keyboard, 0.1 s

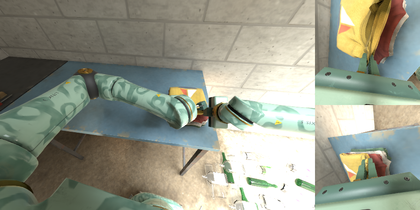R 220 395 301, 2 79 61, -4 62 -79, 7. L 78 394 307, 11 78 62, -1 62 -78, 7. Base. Camera 1300, 0 76 65, 100 0 0

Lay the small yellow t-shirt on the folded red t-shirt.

R> r1 s2 x1 L> r1 s2 x1
